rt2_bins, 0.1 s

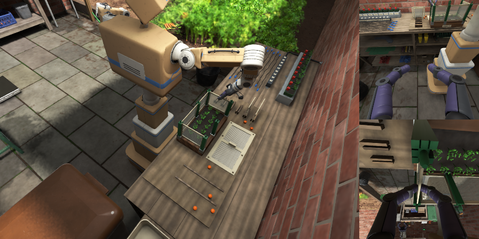R 217 -430 203, -4 51 -86, -100 -2 3, 0, tips 0 -9 145, 0 7 146. L 370 339 239, 1 -86 -51, -100 -1 0, 38, tips 0 28 146, 0 -27 146. Base. Camera -676 -675 1073, 52 32 -79, 57 -82 4

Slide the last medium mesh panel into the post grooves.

0 128 128 128 128 128 128 245 128 126 128 128 129 128 128 128 128 128 128 128 177 128 128 128 128 128 128 128 128 128
